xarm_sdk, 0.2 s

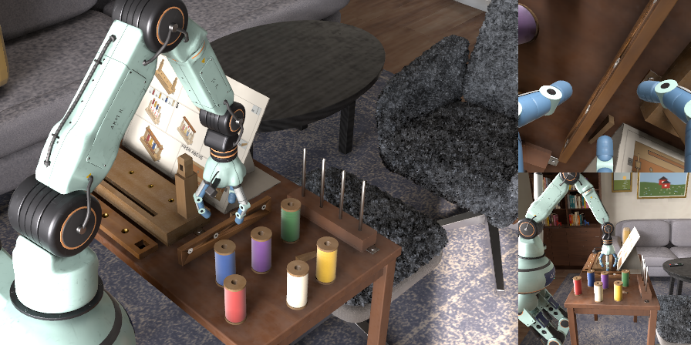R 416 76 84, 0 0 -100, -2 100 0, 70, tips 0 -43 146, 37 22 146, -37 22 146. Base. Camera -518 -1058 1229, 55 60 -58, 74 -68 0
arm.set_servo_cartesian([415.5, 75.9, 84.0, 180.0, 0.2, -178.9])
arm.set_gripper_position(416)
arm.move_thumb(0.0, -42.8, 146.5)
arm.move_index(36.9, 21.6, 146.2)
arm.move_middle(-36.9, 21.6, 146.2)
base.move(0.0, 0.0, 0.0)

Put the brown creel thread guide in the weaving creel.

arm.set_servo_cartesian([417.8, 77.9, 61.2, 179.6, 0.5, -178.4])
arm.set_gripper_position(419)
arm.move_thumb(0.0, -43.0, 146.5)
arm.move_index(37.2, 21.8, 146.2)
arm.move_middle(-37.2, 21.8, 146.2)
base.move(0.0, -0.1, 0.0)
